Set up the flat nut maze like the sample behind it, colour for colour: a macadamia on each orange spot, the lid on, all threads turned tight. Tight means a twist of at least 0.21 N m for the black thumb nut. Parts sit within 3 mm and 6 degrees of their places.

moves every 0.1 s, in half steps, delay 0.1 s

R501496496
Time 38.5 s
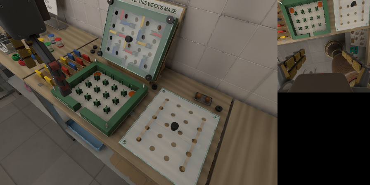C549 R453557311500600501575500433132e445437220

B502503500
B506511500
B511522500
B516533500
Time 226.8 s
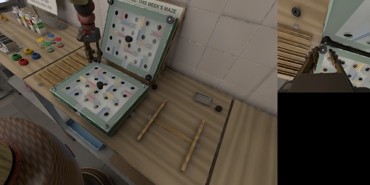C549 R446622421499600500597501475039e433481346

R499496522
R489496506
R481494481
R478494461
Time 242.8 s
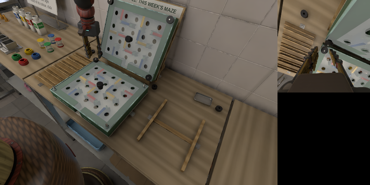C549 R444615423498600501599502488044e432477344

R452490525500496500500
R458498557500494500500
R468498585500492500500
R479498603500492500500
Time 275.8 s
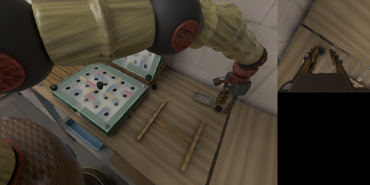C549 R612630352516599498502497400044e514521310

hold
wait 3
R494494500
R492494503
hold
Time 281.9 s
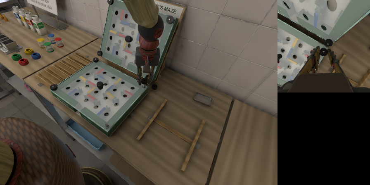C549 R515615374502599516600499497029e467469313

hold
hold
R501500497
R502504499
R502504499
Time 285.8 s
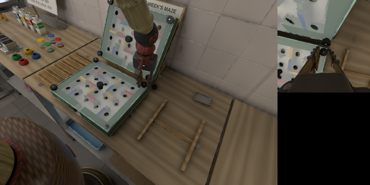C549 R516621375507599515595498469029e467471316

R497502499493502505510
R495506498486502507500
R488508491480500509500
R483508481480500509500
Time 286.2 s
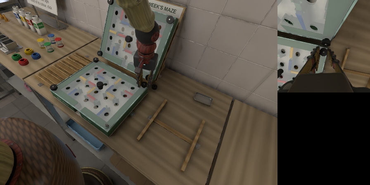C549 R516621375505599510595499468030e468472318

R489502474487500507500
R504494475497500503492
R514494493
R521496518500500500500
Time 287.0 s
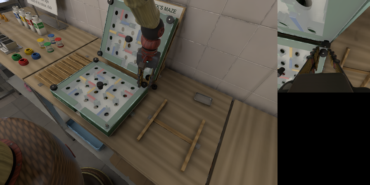C549 R517622377499600500595501469032e471477323

R480496479
R475496458
R481496452
R493496462
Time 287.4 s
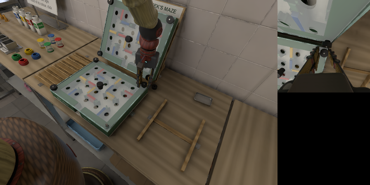C549 R515623375501600500595500468033e469475322

R509496495
R521498522
R521500537
R520498538
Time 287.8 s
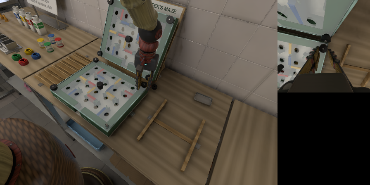C549 R515622373500600500595500469033e470475321

R504498524
R491496505
R480496479
R477494457
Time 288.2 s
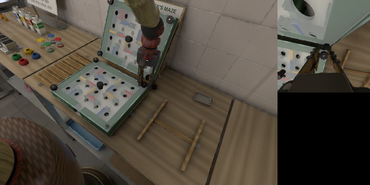C549 R516623378500600500595500468032e471477324

R481496452
R493496462
R509496495
R521498522
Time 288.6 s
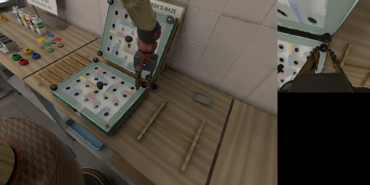C549 R514622371500600500595500468031e469474320

R521500537
R520498538
R504498524
R491498505
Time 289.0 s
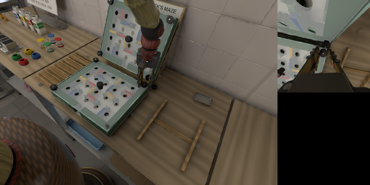C549 R517622377499600500595501469032e471477323

R480496479
R477496457
R481496452
R493496462
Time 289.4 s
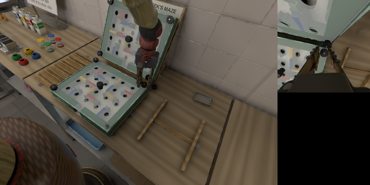C549 R515623375501600500595500468033e469475322

R509496495
R521498522
R521500537
R519498536
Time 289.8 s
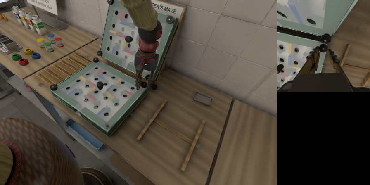C549 R515622373500600500595500469033e470475321

R504498524
R490496508
R480496479
R477496457
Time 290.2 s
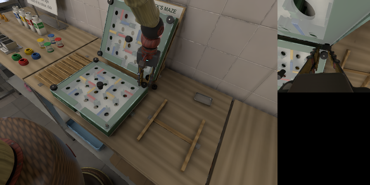C549 R516623378500600500595500468032e470477324

R481496452
R493496462
R508496493
R520498521
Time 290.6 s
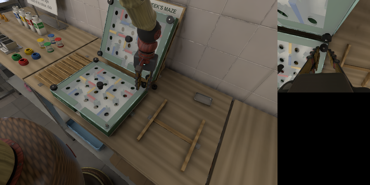C549 R514622371500600501595500468031e469474320

R521500537
R520500538
R504498524
R492496507
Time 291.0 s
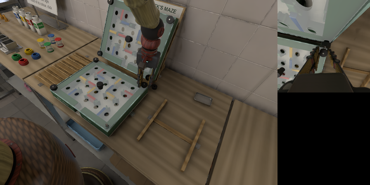C549 R517622377499600500595501469033e471477323

R480496479
R477496457
R481496452
R493496462
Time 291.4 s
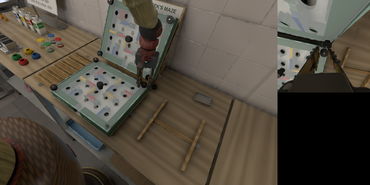C549 R515622375501600500595500468033e469475322

R508496493
R520498521
R521500537
R520500538
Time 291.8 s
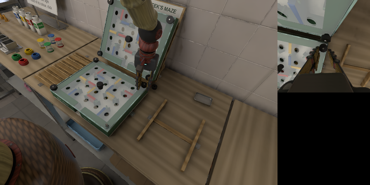C549 R515622372500600500595500469033e470475321

R504498524
R492496507
R480496479
R477496457
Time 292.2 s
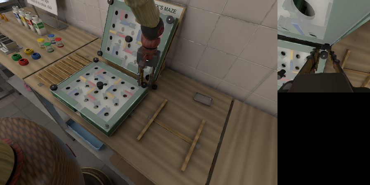C549 R516623378500600500595500468032e470477324

R481496452
R491496461
R498496477
hold
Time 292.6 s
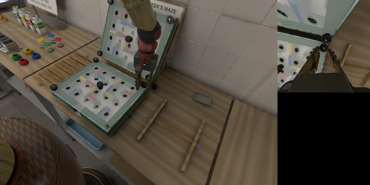C549 R514622371500600500595500468031e469473320

hold
hold
R508496512
R517494526
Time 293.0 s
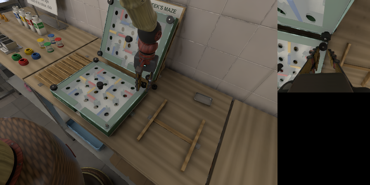C549 R514623370500600500595500468032e469474320

R521496537
R520496538
R505496526
R493494509
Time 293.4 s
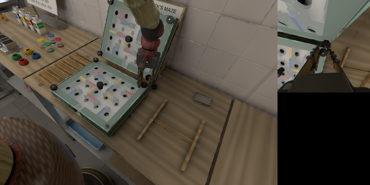C549 R516623376499600499595501469033e471477323

R481494481
R477496457
R481496452
R493494462
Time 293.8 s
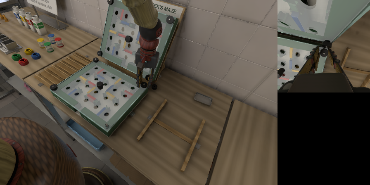C549 R515623375501600500595500468033e469475322

R508494493
R520498521
R521500537
R520500538
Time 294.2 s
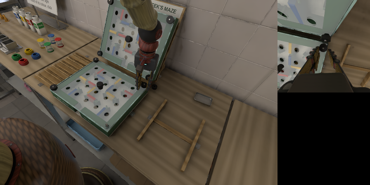C549 R515622372500600500595500469033e470475321

R504500524
R490498508
R480496479
R477496457
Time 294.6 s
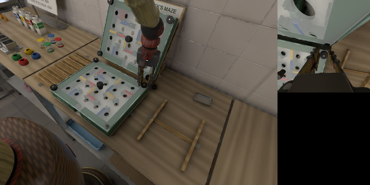C549 R516623378500600500595500468032e470477324

R480496450
R493496462
R508496493
R521498522
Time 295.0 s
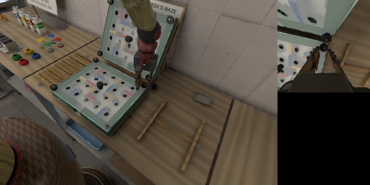C549 R514622370500600501595500468031e469474320

R521500537
R518498540
R505498528
R494494513
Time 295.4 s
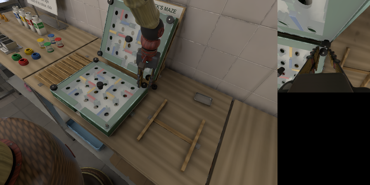C549 R516623376499600499595501469033e471477323

R484496484
R475496460
R479496446
R485496446
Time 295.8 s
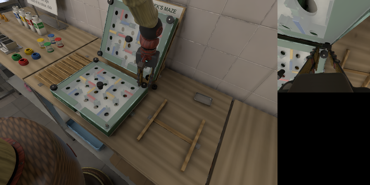C549 R516622377501600501595499469033e469475322

R502496480
R520498521
R525502540
R522500543
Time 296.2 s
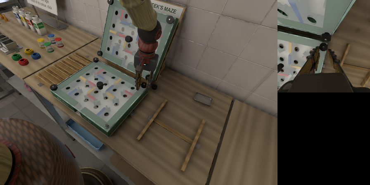C549 R515622372500600500595500469033e470475321

R509498531
R493496511
R481496481
R477496457
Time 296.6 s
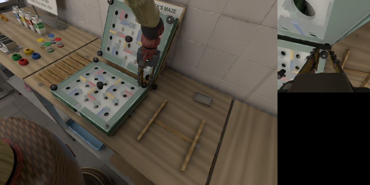C549 R516623378499600500595500468032e471477324

R479496446
R488498453
R504498486
R521498522
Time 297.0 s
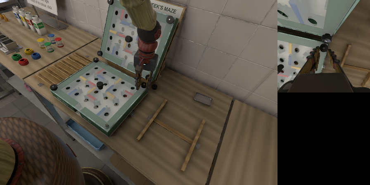C549 R514622370500600501595500469031e469473320

R524500538
R521498541
R509496531
R494494513
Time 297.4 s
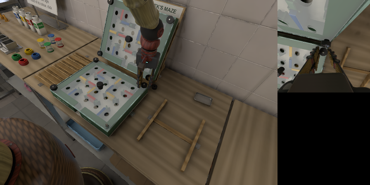C549 R516623376499600499595501469033e471477323

R481496483
R476496455
R478498444
R488498453
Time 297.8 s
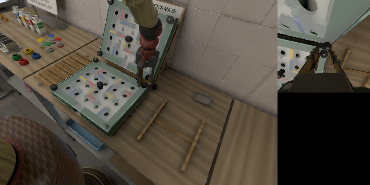C549 R516622376501600501595499469033e469475322

R504498488
R521496522
R520500533
R517500530500498500500
